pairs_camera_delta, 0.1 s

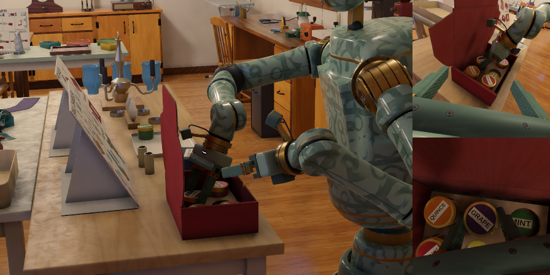R -27 142 1657, -39 92 1, -51 -22 83, 54. L 90 61 1444, -57 16 81, 79 -17 59, 110. Base. Camera 630, -3 -96 -27

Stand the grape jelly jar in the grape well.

R: position x=+0 y=+6 z=+2 rotation rx=-0.1 ry=+0.0 rz=+0.1 grip=-10 | L: position x=+0 y=+0 z=+0
